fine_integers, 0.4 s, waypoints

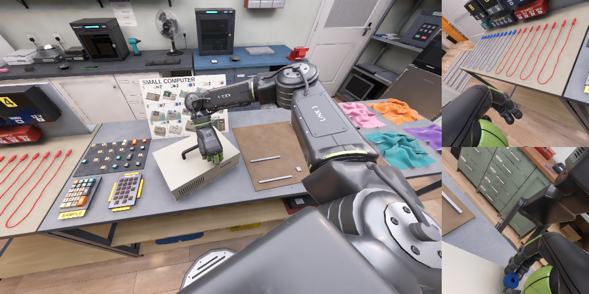R 413 -181 112, 0 -1 -100, -100 7 0, 12, tips 14 30 124, 24 57 125, 6 57 125, -10 42 56, -22 41 51. L 346 469 219, 0 0 -100, -82 -57 0, 39, tips 15 -20 124, 23 -74 126, 6 -74 125, -10 -40 66, -21 -39 60. Base. Head -28 48. Camera 92 -35 572, 59 -31 -74, -47 -88 0
41267,-18082,11225,21356,-22901,137,1250,1416,2953,12415,2412,5693,12532,603,5712,12497,-1044,4222,5592,-2196,4133,5079,34604,46902,21865,-27847,14524,8,3950,1492,-1968,12412,2325,-7396,12568,584,-7440,12545,-985,-3992,6586,-2142,-3920,5954,0,0,0,-4872,8365

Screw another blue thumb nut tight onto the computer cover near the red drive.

41459,-18050,11329,9840,-29873,80,0,1859,4628,11918,2200,4859,12184,612,4881,12084,-1066,4244,5566,-2155,4132,5073,34579,46891,21836,-27851,14524,13,3960,1499,-1948,12413,2321,-7392,12570,587,-7434,12548,-997,-4071,6521,-2098,-3931,5901,4,5,0,-4869,8365
